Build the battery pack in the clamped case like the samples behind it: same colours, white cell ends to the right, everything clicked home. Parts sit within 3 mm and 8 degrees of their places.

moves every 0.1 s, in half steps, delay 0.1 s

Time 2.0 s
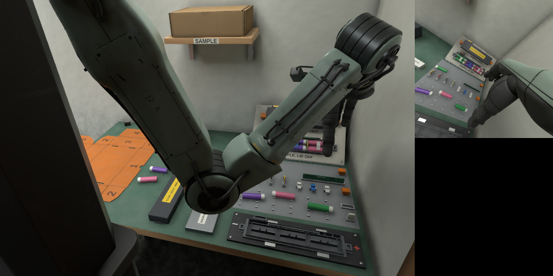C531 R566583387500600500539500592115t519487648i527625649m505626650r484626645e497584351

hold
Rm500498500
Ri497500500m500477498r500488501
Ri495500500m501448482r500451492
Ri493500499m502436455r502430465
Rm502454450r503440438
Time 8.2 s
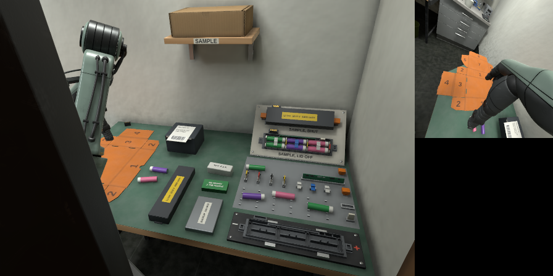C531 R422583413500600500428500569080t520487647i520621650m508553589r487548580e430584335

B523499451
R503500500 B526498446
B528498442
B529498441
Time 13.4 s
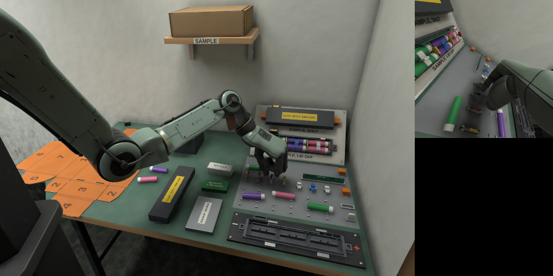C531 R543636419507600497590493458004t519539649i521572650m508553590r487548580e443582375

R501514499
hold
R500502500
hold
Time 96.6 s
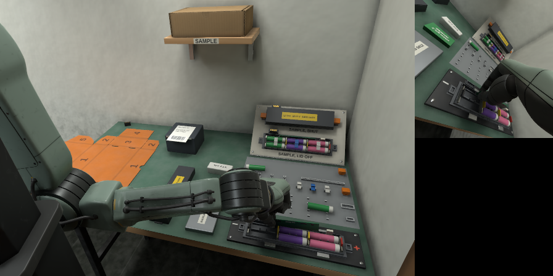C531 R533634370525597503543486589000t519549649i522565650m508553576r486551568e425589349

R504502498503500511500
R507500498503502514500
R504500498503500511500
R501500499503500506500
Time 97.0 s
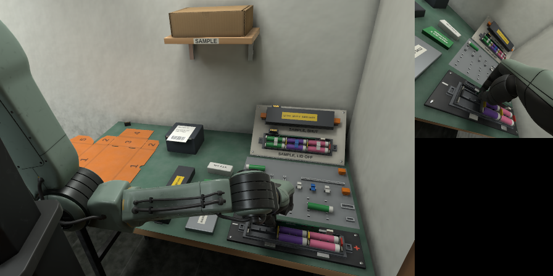C531 R534635370516599505544488589000t519549649i522565650m508553576r486551568e431588348

hold
hold
Rt501506498i501495498m500501500r500501500
R500502500t500502499i500498499r500501500
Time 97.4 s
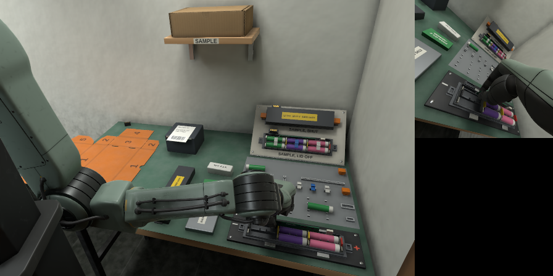C531 R534635370516599506544487589000t519549649i522565650m508553576r486551568e431588348

Rt500499500i500501500m500499500r500499500
Rm500499500r500499500
Rt500499500
Rt500499500i500501500
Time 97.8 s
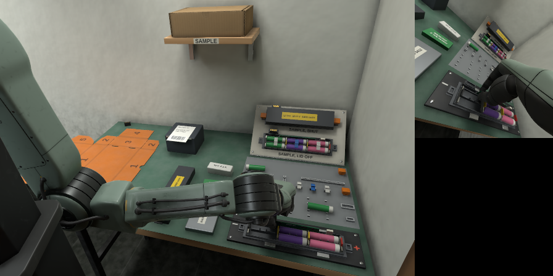C531 R534635370516599506544487589000t519548649i522567650m508553576r486551568e431588348

R500498500t500497500i499503500
R500492500t500492500i499507500m500500502r500499503
R500482500t500489500i499509500m500500505r500499506
R506472503500500503500t500488500i498511500r500499506
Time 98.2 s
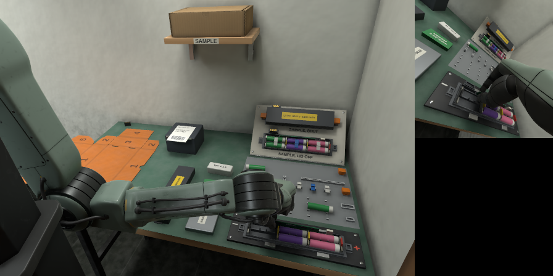C531 R534633370516599506544487589003t519541649i521573650m508553578r486550571e431588348

R534472513499498504500t500491500i499508500m500499509r500499507
R566476527499496507500i499504500m500500506r500499506
R590486536497496509500i500501500m499501505
R601496542497496509500m499500503
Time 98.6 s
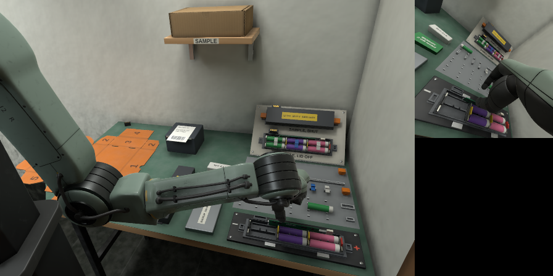C531 R546628375510599505543491590015t519532649i520581650m508552586r487548579e447584348

R594498540497494509500m500500503r500500501
R583496535499496507500m500500502
R573502531499498507500
R559520526499498504500
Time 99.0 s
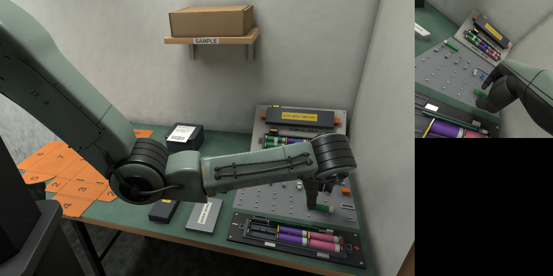C531 R565628384503600504540496592015t519532649i520581650m508552589r487548579e470572351

R544534517499498501500
R521528509
R506512503
hold
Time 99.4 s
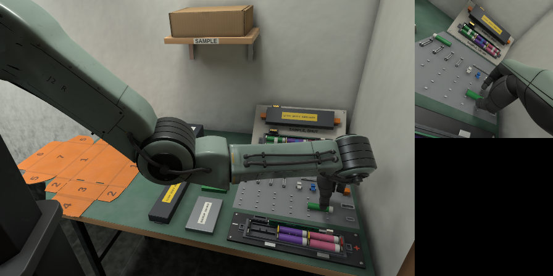C531 R571633386501600503539497592015t519532649i520581650m508552589r487548579e478566352

hold
hold
R499502499
R492508500
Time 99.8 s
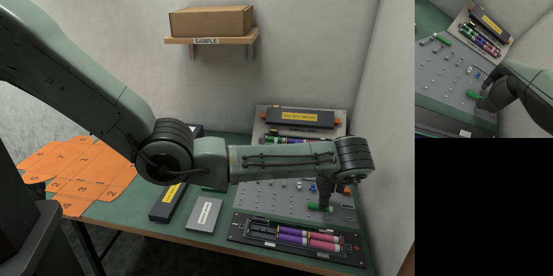C531 R571634386502600503539496592015t519532649i520581650m508552589r487548579e478567352

R484514502
R490516502
R497518500
R500520500
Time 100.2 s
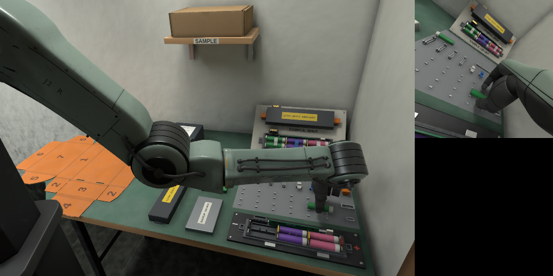C531 R569637386502600503539496592015t519532649i520581650m508552589r487548579e476568352

R500518500
R500508500
hold
hold
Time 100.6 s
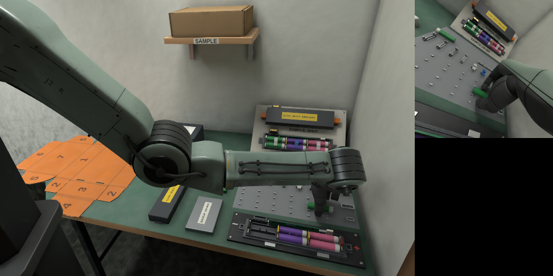C531 R569640386502600503539496592015t519532649i520581650m508552589r487548579e476568352

Rt500504500i500496500
Rt500506500i500495500
Ri500494500
R500500500t501505500i501494500
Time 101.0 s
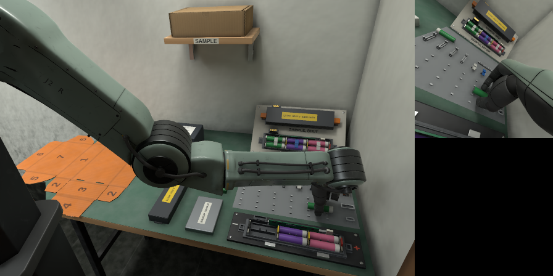C531 R569640386502600503539497592008t519536649i521576650m508552589r487548579e476568352

Rt501505500i501494500
Rt500505500i501494500
Rt500502499i500497499
Rt501507498i501493498m500500499r500500499
